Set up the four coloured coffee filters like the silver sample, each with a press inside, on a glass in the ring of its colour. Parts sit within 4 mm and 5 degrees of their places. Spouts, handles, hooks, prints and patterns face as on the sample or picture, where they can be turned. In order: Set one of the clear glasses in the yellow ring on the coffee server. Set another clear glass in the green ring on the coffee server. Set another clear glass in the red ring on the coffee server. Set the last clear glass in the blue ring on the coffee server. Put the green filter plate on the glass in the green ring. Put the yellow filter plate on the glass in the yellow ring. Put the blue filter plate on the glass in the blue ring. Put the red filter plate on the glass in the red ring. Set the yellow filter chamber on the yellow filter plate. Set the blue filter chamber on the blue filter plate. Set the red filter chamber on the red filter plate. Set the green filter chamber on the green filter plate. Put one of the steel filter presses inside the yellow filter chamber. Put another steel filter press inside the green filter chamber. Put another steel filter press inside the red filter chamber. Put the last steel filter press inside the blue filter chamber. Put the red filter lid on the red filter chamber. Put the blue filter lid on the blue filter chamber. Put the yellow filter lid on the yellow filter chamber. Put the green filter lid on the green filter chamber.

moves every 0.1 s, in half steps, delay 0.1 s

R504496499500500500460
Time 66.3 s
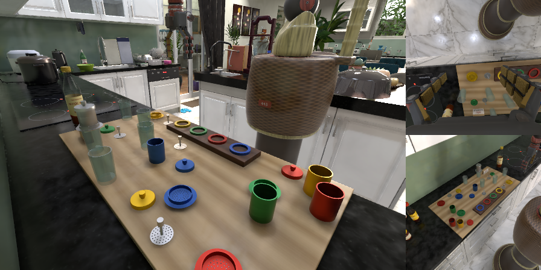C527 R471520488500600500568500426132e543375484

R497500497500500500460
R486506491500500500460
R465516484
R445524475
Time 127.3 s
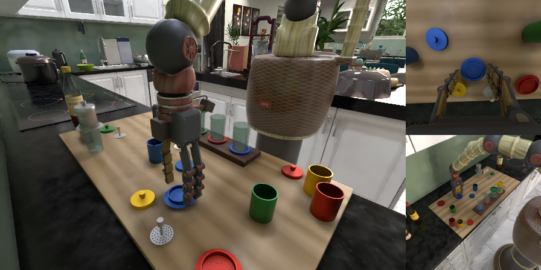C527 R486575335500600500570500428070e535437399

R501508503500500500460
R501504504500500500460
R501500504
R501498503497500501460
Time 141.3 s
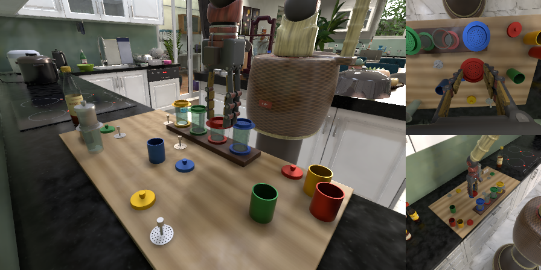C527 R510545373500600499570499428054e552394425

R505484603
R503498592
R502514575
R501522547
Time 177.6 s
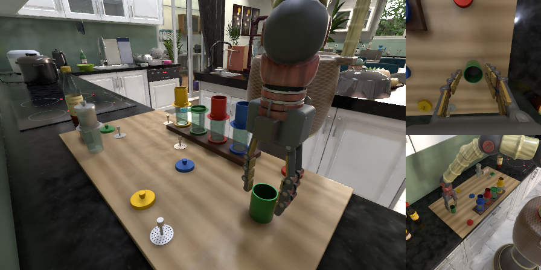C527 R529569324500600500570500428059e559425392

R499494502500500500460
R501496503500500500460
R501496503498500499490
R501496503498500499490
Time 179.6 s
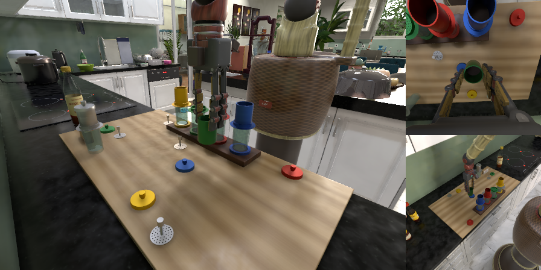C527 R499544369500600499570499428047e547397424

R474454601
R480456603
R485458607
R490466611
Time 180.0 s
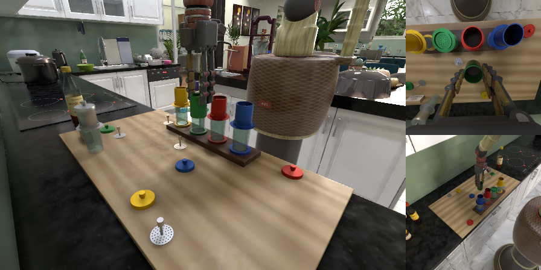C527 R495536388500600499570499428047e548390435

R496474611
R501490604
R503506590
R503522560
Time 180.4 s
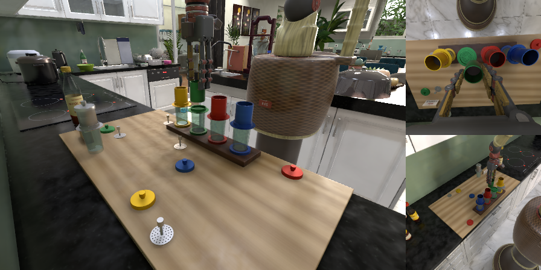C527 R495532411500600499570499428047e550383448

R502528530
R502524511
R503514503
R504504501
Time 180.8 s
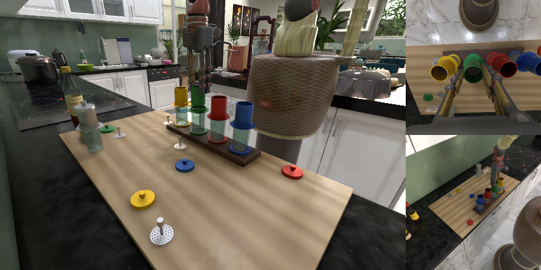C527 R495538417501600500570500428047e548384450

hold
hold
hold
hold
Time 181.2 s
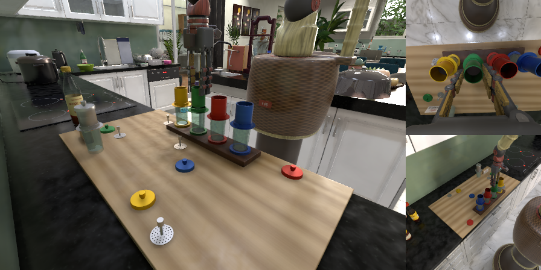C527 R495538417500600500570500428047e548384450

hold
hold
hold
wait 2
R502506501
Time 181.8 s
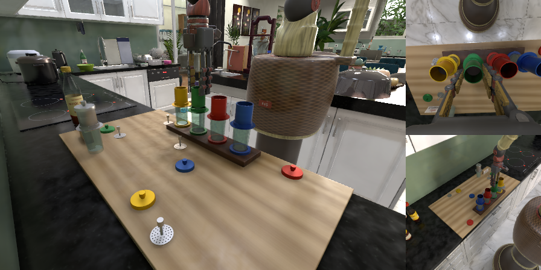C527 R495538417500600500570500428047e548384450

R502514501
R501516503
R499512502
R501508503
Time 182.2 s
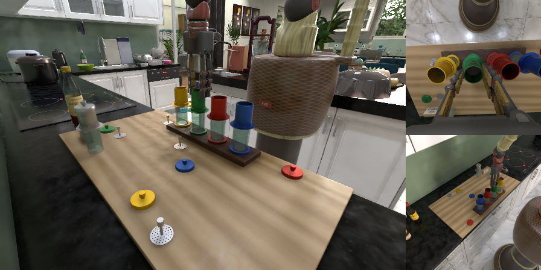C527 R495541417500600500570500428047e546386449

R501504503
hold
hold
R502500501500500500512
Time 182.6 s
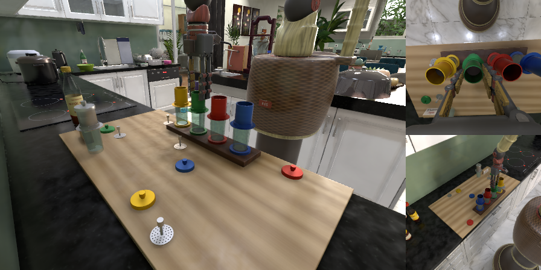C527 R495542417500600500570500428047e546387449

Re492498493
R501498503
hold
hold
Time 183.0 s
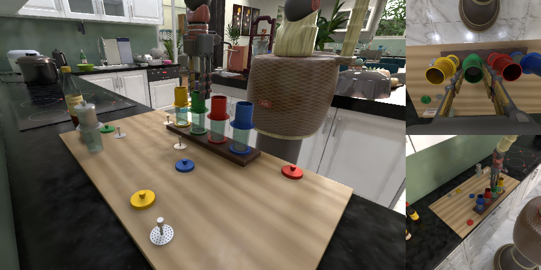C527 R495542417500600501570500428047e545387448

hold
hold
hold
R502484501
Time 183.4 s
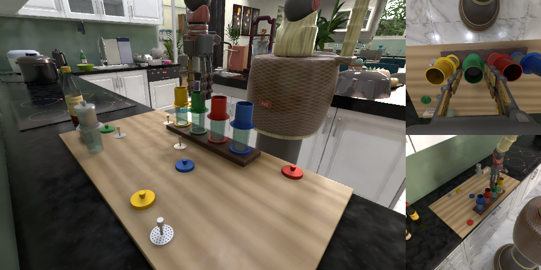C527 R495543417500600500570500428060e545387448

R501468503499500502468
R497452508
R489444515
R468450533
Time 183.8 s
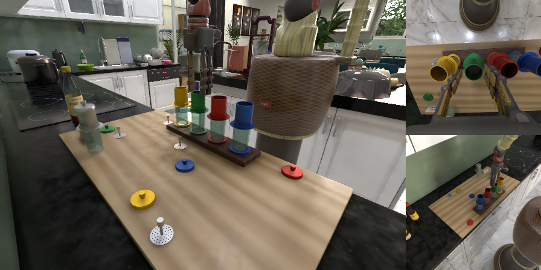C527 R495537417499600500570501428060e549383451

R449466552
R431484566
R425496572
R424506574
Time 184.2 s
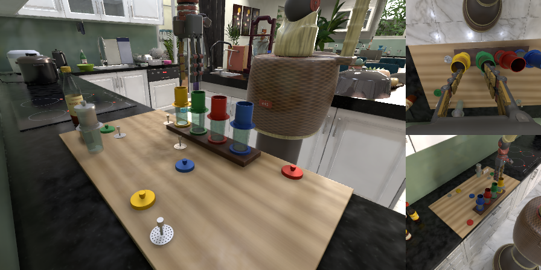C527 R484529427500600500570500428059e547381457

R429510573
R440512564
R451514551
R464532537
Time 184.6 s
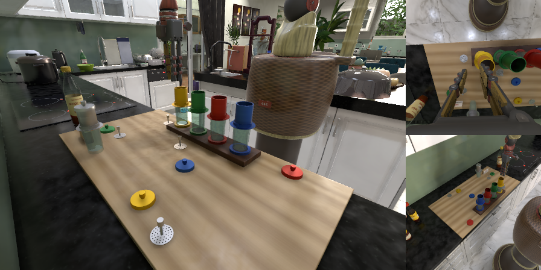C527 R469532442501600500570499428030e537385463

R477556526
R484580516
R490594511
R496594507
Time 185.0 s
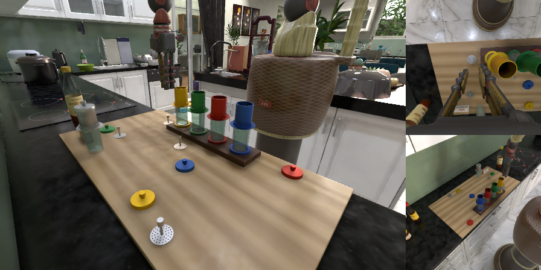C527 R462544449500600500570500428028e527394464

R501586503
R504566499
R504544499
R504528499
